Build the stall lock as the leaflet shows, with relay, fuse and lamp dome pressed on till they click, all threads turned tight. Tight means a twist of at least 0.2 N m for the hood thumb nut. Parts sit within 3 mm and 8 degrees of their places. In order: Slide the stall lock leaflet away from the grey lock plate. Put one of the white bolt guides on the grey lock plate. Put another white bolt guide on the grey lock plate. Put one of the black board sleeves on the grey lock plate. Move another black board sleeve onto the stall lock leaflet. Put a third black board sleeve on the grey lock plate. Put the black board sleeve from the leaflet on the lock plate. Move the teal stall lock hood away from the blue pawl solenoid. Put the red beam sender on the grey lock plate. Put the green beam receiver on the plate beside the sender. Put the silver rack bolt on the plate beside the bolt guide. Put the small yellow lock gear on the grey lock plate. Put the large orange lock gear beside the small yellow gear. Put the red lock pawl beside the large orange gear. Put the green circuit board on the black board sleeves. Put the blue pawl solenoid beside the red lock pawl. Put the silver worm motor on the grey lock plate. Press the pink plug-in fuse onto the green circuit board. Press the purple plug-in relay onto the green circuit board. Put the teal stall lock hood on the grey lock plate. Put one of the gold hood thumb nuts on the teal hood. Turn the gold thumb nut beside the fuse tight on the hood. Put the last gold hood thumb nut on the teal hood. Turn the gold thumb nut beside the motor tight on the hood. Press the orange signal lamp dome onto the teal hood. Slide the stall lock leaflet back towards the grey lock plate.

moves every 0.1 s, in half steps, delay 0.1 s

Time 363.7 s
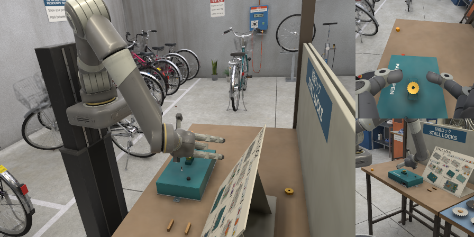C521 R501616473529556578594498466046t500465658i530624657m500533660r470624657e440490442

Rt500460519m500544518
Rt500452511m500548510
Rt500467504
Rt500479498m500515498
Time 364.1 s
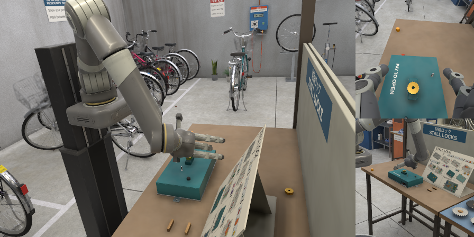C521 R501616473529556578594498466137t500422678i530624657m500582679r470624657e440490442

Rt500491498
hold
Rt500502499m500496500
R500500500496498500500t500511499m500488500
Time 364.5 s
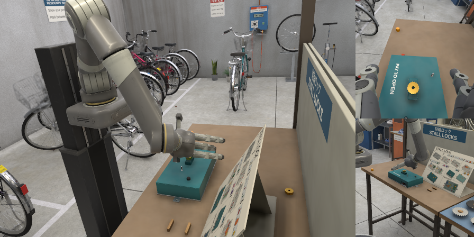C521 R501616473529556578594498466153t500408676i530624657m500590678r470624657e440490442

R500498500492496503500m500488500
R500496500489496505500t500510500m500489500
R499496498484494505500t500508500m500489500
R500496496480490506500t500508500m500488500
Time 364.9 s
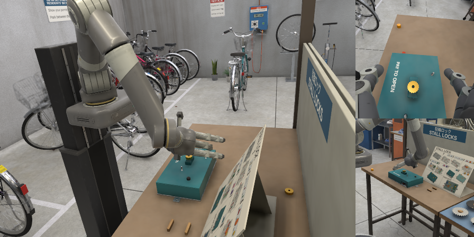C521 R501616473526562574595498468132t500421676i530624657m500575678r470624657e441488445

R501496497477488508500t500507500m500489500
R501496497476490506500t500507500m500489500
R501494497476490506500t500507500m500488500
R499494498476490506500t500507500m500488500
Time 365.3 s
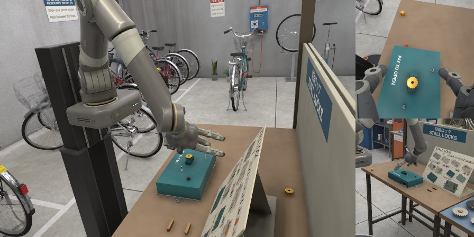C521 R501615472517575564597498476110t500429676i530624657m500561678r470624657e445480454

R499496498476488506500t500508500m500488500
R499498498474488505500t500509500m500488500
R499498498474488505500t500509500m500488500
R499498498474490505500t500510499m500488500
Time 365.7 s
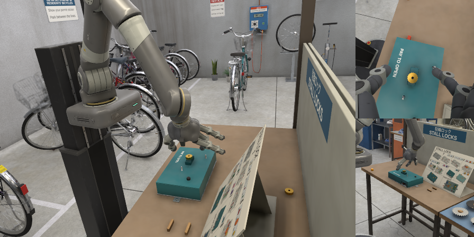C521 R501615471509586550599498485087t500437676i530624657m500547678r470624657e447474464

R501498497473490506500t500510500m500488500
R499498498474490505500t500510500m500488500
R497500499473490503500t500510500m500495500
R499500498473488503500t500511500m500495500
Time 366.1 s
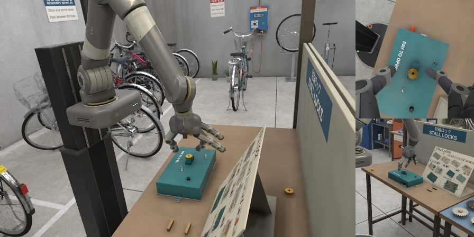C521 R500615470503594533600499493062t500448676i530624657m500533678r470624657e449469474

R499500498475488502500t500512500
R499500498475490502500t500512500
R497500499474490500500t500512500
R498502501477490501500t500504499i500499501m500493498r500499501
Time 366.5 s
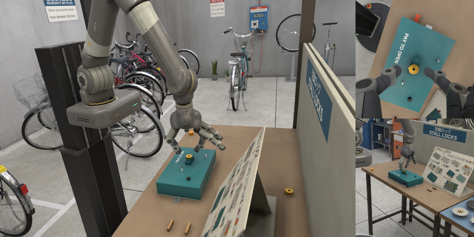C521 R500615469500599515600500501046t500461676i530624657m500530678r470624657e451465484

R500502500481492500500t500514496i500496504m500476492r500496504
R499504498486494500500t500503499i500501500m500497499r500501500
R499504498490496499500t500514497i500496503m500487496r500496503
Rt500498501i500502498m500514504r500502498
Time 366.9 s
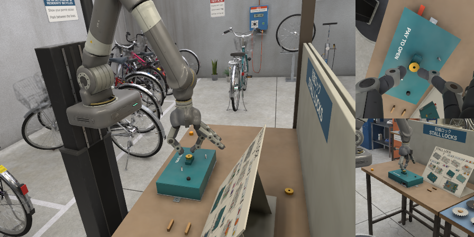C521 R500616469500600502600500506025t500470674i530624658m500518675r470624658e452463491

hold
R499500498498500501500t500495502i500505496r500505496
Ri500505496r500505496
hold
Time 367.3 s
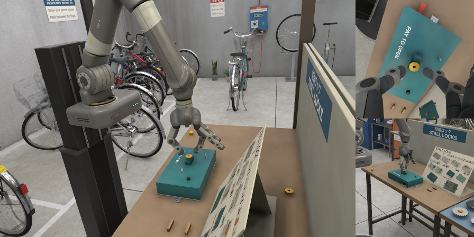C521 R500616469500600500600500507036t500469675i530622659m500528678r470622659e453463492

R500502500
R500512500
R500522500
R498526501
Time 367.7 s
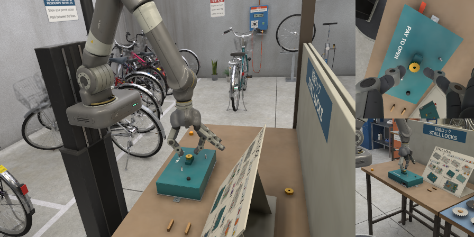C521 R500618469500600500600500507038t500468676i530623658m500529678r470623658e453464492

R500524500
R498514501
hold
hold
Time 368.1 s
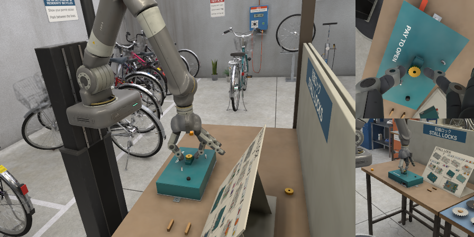C521 R500622469500600500600500507038t500468676i530623658m500529678r470623658e457466490

Rt500504500m500496500
Rt500505500
R502498499t500505500m500496500
Rt500505500m500496500
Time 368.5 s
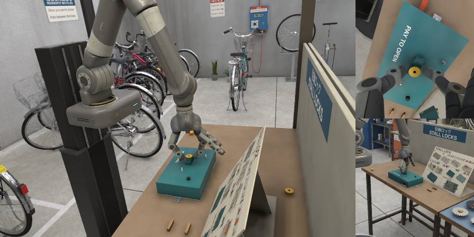C521 R499622469500600500600500507032t500472676i530623658m500526678r470623658e457466490

Rt500505500m500496500
Rt500505500m500496500
Rt500505500m500496500
Rt500501500m500498500r500501499
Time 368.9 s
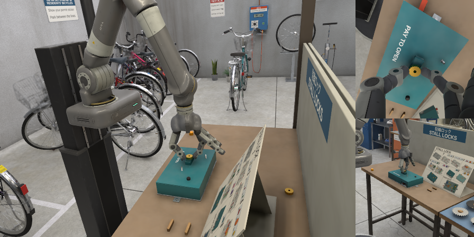C521 R500621469500600500600500507024t500476676i530623658m500523678r470623658e457466490

Rt500503499i500499501m500494498r500498501
Ri500495504r500495504
Rt500505499i500494505m500493498r500495504
Ri500494505r500497502
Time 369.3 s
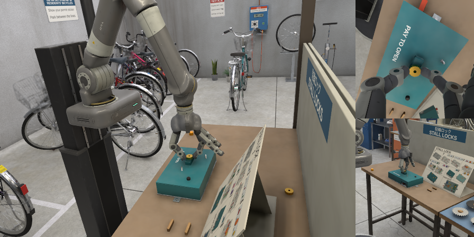C521 R500621469500600500600500507022t500477676i530620661m500522678r470617664e457466490

Ri500494505r500499500
Rr500501499
Rt500504498i500498502m500493498r500503498
hold
